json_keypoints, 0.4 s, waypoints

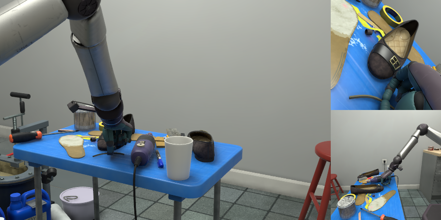R 488 394 3, 1 3 -100, 40 92 3, 0, tips 18 36 106, 20 48 107, 7 45 64, -10 42 57, -21 41 52. Camera 286 -804 424, 28 93 -23, 96 -29 1
{"arm": {"points": [486.1, 390.3, 122.8, 483.5, 385.0, 2.5, 491.5, 403.3, 3.2], "thumb": [17.7, 35.9, 106.4], "index": [19.9, 48.0, 106.6], "middle": [6.8, 44.9, 64.2], "ring": [-10.3, 41.7, 57.5], "little": [-21.5, 40.9, 52.2]}}

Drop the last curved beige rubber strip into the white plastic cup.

{"arm": {"points": [485.5, 390.6, 154.9, 482.9, 385.4, 34.6, 490.9, 403.7, 35.3], "thumb": [17.9, 40.4, 104.2], "index": [20.5, 45.4, 105.1], "middle": [6.8, 45.0, 64.2], "ring": [-10.3, 42.7, 57.5], "little": [-20.7, 40.1, 53.0]}}
